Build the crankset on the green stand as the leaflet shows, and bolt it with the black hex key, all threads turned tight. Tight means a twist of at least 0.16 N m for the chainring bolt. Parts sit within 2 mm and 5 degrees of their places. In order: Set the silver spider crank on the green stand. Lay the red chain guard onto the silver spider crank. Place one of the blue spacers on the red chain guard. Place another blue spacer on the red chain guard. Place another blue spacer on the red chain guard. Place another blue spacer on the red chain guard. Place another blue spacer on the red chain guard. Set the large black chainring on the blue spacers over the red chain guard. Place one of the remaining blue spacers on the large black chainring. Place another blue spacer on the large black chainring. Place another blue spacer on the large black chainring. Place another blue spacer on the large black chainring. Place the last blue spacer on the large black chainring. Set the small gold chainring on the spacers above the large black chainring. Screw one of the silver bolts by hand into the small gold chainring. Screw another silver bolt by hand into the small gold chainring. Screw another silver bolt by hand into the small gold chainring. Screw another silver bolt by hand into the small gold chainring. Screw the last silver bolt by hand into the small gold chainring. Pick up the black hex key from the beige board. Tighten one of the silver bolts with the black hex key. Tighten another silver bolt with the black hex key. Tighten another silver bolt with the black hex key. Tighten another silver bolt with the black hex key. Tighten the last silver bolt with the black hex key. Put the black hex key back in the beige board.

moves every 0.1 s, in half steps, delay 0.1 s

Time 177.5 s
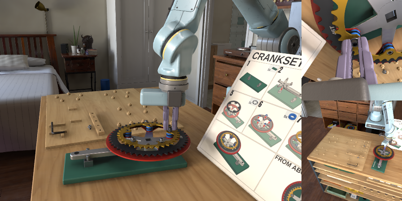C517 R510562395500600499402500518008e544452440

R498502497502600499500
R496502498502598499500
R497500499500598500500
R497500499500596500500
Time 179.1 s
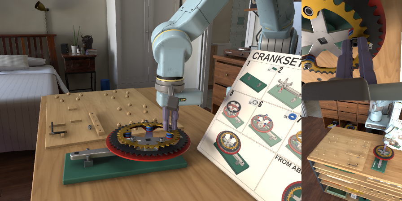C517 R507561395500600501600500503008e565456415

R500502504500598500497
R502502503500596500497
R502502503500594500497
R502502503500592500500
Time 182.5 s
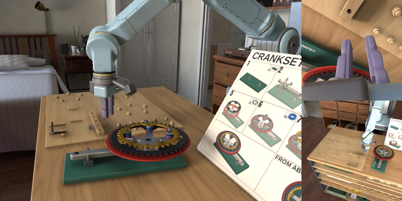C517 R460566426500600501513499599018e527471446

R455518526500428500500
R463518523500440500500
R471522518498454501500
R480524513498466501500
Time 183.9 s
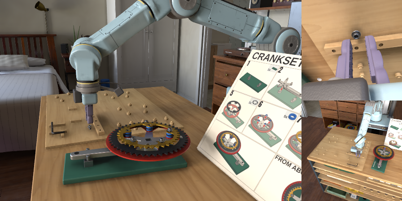C517 R450574432500600500460500592018e518484454

R498516501
hold
R501506502
R501502502500500500489
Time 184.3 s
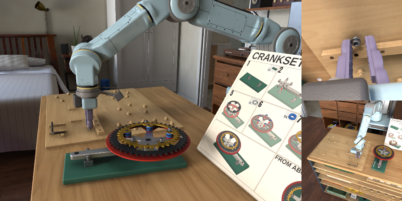C517 R450576433500600500460500592018e518485454

hold
hold
hold
hold
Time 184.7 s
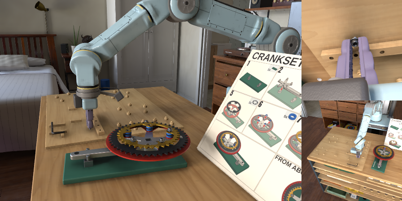C517 R450577433500600500460500592009e518485454

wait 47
R500486500
R502472499500496500500
R512466493501478502500
R522470486500454500500
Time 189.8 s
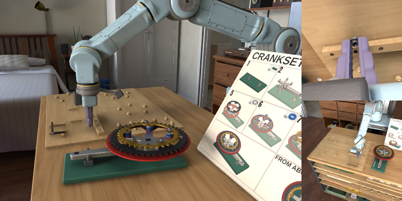C517 R451573432499600500457500590009e519481455

R534474479500430500500
R540478478500416500500
R544482473500406500500
R545486474500406500500
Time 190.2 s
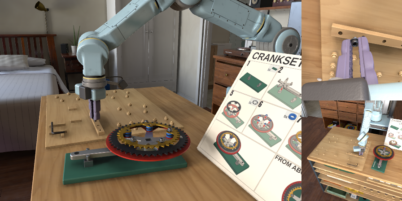C517 R459567427499600499411500546009e522473457

R547486473500406500500
R547484473500404500500
R547484473500404500500
R547484473500404500500
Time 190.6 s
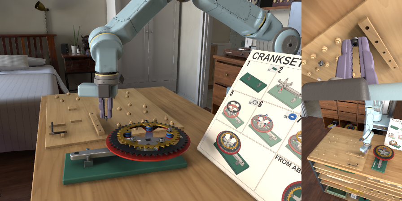C517 R468564422500600499401500485009e525466460

R547486473500406500500
R545486474500404500500
R545486474500404500500
R545484474501404497500
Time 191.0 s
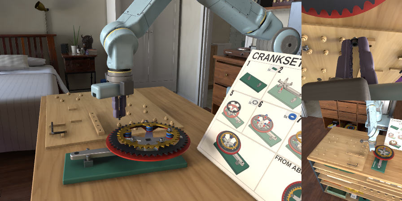C517 R478561416500600499435500424009e527462462

R545484474502406499500
R544486476500410500500e503492512
R542488477499416498500
R535492481499424498500
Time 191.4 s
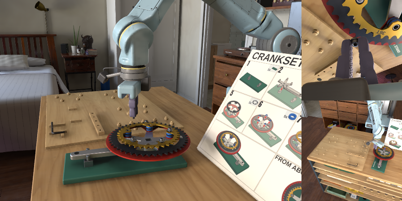C517 R488558410501600500499500400009e527460464

R531496481500432500500
R526500484500444500500
R520508487500458500500
R516516492500470500500
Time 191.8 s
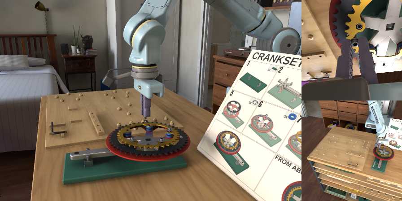C517 R494557407502600500545499411009e528460464

R509512495500484500500
hold
hold
R500500500500500500500
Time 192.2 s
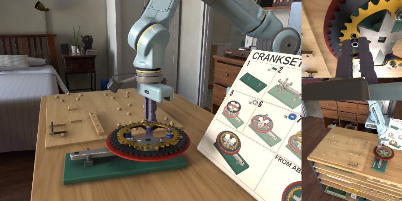C517 R496559406501600500554500416009e527461463

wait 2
R498504501
R498508501
R498512501
R500512500
R500508500
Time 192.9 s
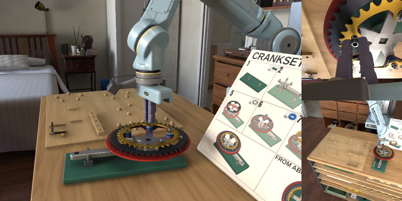C517 R496561406501600500554500416009e526462463

hold
hold
R500500500500522500500
R503500501500548500500
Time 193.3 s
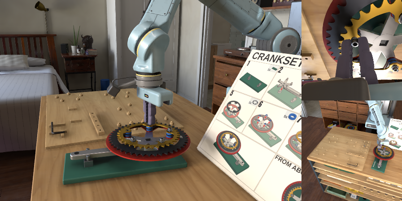C517 R496562406501600500553500415009e527462463

R503500501500574500500
R503500501500592500500
R503502501500598500500
R503502498500598500500
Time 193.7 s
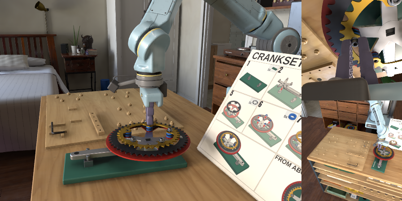C517 R496562406501600500497500400009e529459459

R503502498500600500500
R503500498500600500500
R502500496500600500500
R501502497500600500500
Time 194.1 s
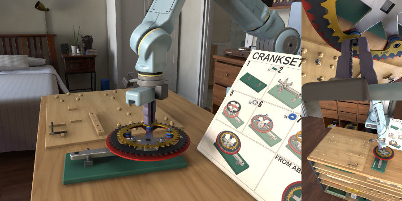C517 R497562406501600499430500428009e534456454

R501502497500600500500
R500500496501598502500
R500500496503600501500
R498502497500600500500
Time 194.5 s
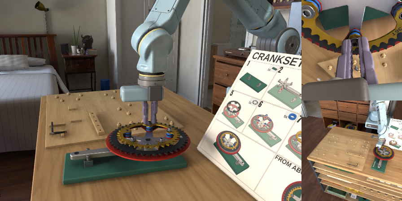C517 R497562405500600499400500504009e538454447

R498502497500602500500
R498500497500598500500
R496500498500598500500
R496500498500598500500
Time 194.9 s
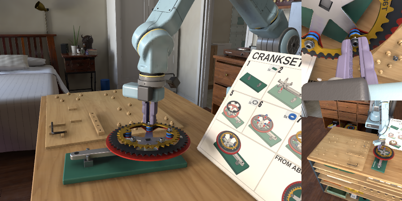C517 R497562404499600499423500564009e543453440

R497500499500602500500
R496502500500600500500
R496502500502600499500
R496502500502600499500
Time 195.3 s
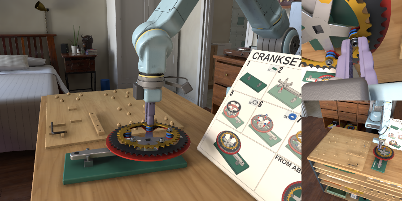C517 R496562404499600500488500599009e548454432

R497502502500600500500
R497502502500598500500
R498502504500600500500
R498500504500600500500
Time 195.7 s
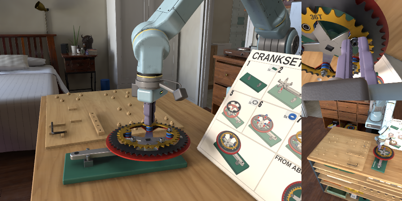C517 R495562404500600501559499580009e552456425

R498502504500598500500
R498502504500598500500
R499502503500600500500
R500502504500600500500
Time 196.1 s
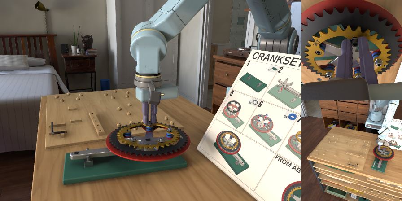C517 R495562405500600501598499519009e557459418

R500502504500600500500
R502502503500600500500
R502502503500600500500
R502502503500598500500
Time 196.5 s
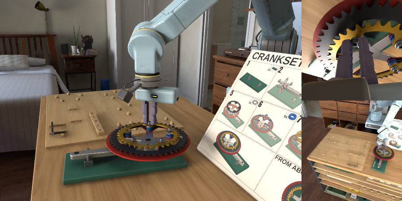C517 R495562406501600501585499447009e561463411

R504502502500600500500
R503502501501598502500e521522473
R503502501501600502500
R503502501498596501500
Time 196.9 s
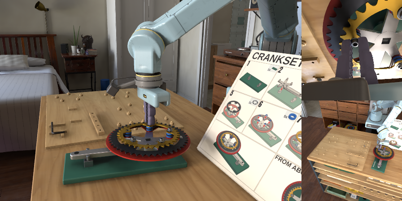C517 R496561406501600500526500403009e565469405

R503502501500580500500e522532470
R502502499500560500500e523544465
R502502499500534500500
hold
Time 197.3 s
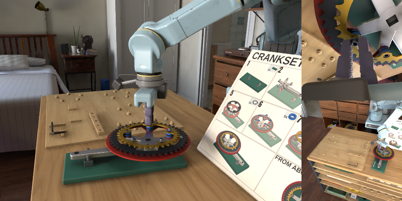C517 R496561406501600499473499404009e569476399

hold
R500500500500500500509
hold
hold
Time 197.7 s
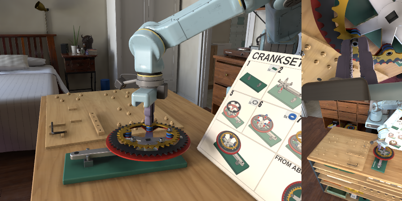C517 R496561406501600499470499405012e570476399

hold
hold
R501498502e504506495
R502492503e507506493
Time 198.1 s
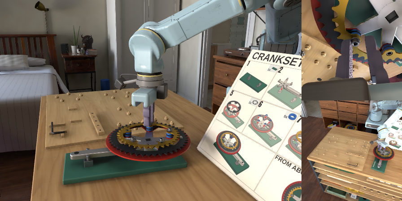C517 R496561406501600499470499405018e570476398

R502482503e512504493
R500472504500496500500e509494499
R498476513500474500500e500478512
R496484521500450500500e489464523
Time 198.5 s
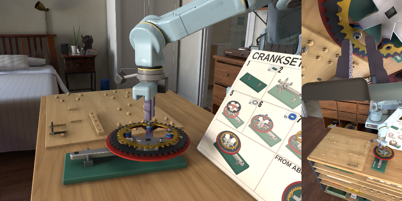C517 R496557407501600499478499402018e571474399

R496496531500428500500
R497506537500412500500e470452542
R496512540500404500500e465452550
R495514541500398500500e461456552
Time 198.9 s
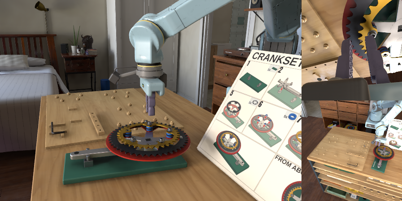C517 R496557415501600500539499408018e565465407

R495514541500400500500
R495514541500400500500
R494516544500398500500
R496516543500398500500
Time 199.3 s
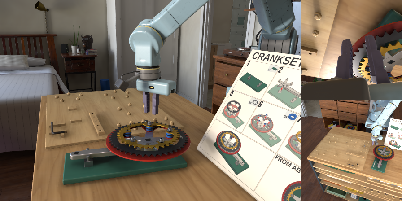C517 R495561424501600500592499460018e557457419

R496516543500398500500
R495514541500398500500
R495514541502400499500
R495514538500402500500
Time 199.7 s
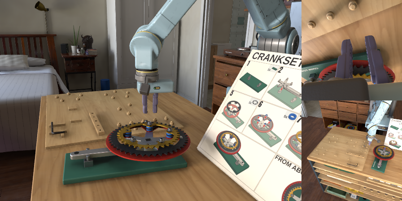C517 R494564433500600501594499535018e549453431

R496516535500410500500
R496514535500418500500
R496514528500428500500
R497516525500438500500
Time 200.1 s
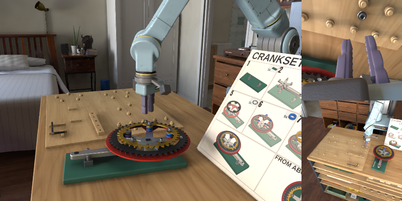C517 R493567441500600501554500584018e542451443

R500522519500454500500
R499524514500466500500
R500516507501480502500
R499506503
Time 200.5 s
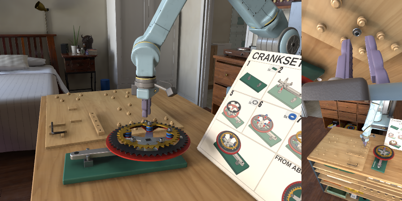C517 R493572444499600501529500596018e538453448

R500500500500500500500
hold
hold
hold
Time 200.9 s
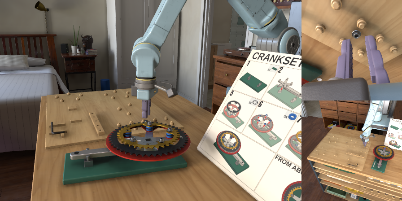C517 R493572444499600501529500596018e538453448

R500510500
R499520503
R499522503
R499516503
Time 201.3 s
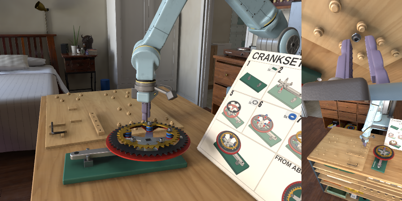C517 R493575444500600501529499596018e537455448

R501508502
R500504500
hold
hold
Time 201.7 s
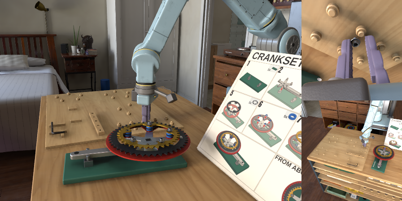C517 R493576444499600501529500596018e536456448

R500500500500500500489
hold
R500500500
hold
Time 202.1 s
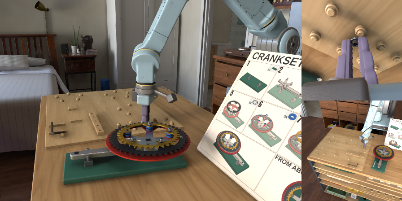C517 R493576444499600501530499596009e536456448

hold
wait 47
R500486500
R501472497500496500500
R498466489500476500500
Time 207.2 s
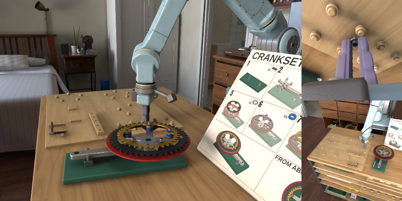C517 R493574444499600501529500596009e538454448

R495468480502452499500
R493474469500428500500
R492478460500410500500
R490482457500402500500
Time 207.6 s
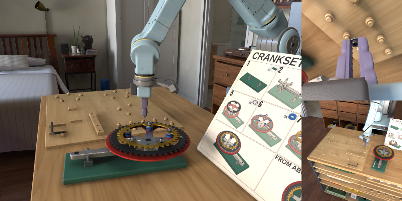C517 R492568439499600500488500599009e539451450

R490484457500398500500
R491486459500400500500
R490486457500400500500
R492486456500400500500
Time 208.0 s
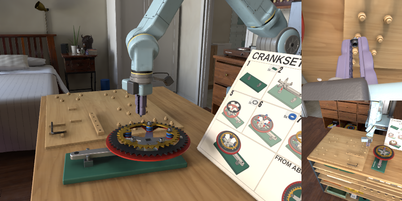C517 R490565430500600500423500564009e537452454

R492484456500400500500
R493484458500400500500
R492484456500398500500
R490484457500398500500
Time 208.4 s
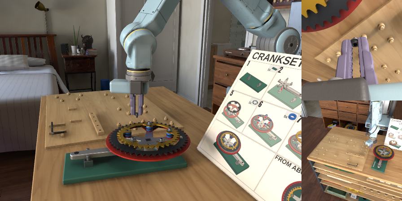C517 R488561420500600500400500493009e534454457

R491484459499400498500
R493484458497400499500
R493486458498398501500
R491486459500402500500
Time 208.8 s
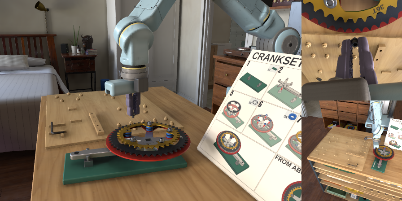C517 R486558411501600499432500426009e530458458

R491486459500402500500
R491488463500410500500
R493492466500420500500
R493498469500428500500
